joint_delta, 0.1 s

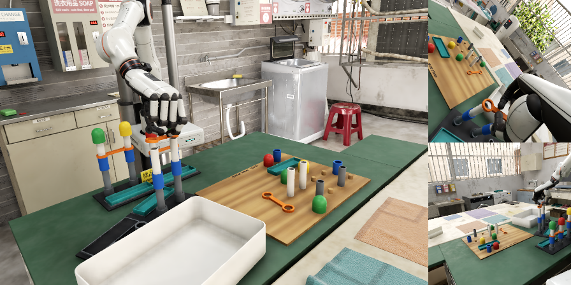R joints 28 11 100 29 56 -103, 645 -177 1046, 15 -10 -98, 84 54 7, 0, tips 25 51 155, 26 80 157, 9 63 92, -14 60 82, -31 58 74. Torso joints 478. Base. Camera 1417 -451 1317, -82 46 -34, 50 86 -6

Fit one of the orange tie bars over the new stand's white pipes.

R502514484484520517501t500503498i501496498m500500503r500499502l501500502 B500500500
